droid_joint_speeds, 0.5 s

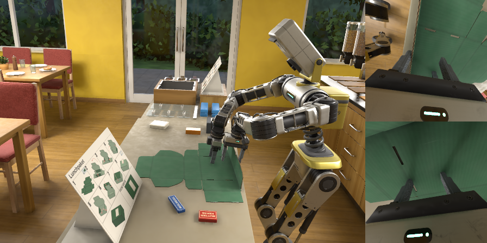R joints 64 28 -88 95 58 -79 69, 448 -88 16, 15 0 -99, 0 100 0, 70. L joints 84 27 -104 115 68 -78 3, 373 60 83, 16 1 -99, 99 1 16, 71. Torso joints 417. Base. Camera 639 1404 762, -2 -94 -34, -100 1 3

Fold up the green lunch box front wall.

[0.00, -0.01, 0.00, -0.02, 0.00, 0.01, -0.01, 0.36, -0.11, -0.08, -0.13, -0.32, -0.39, 0.23, -0.06, 0.36, 0.001, 0.000, 0.000, 0.000]
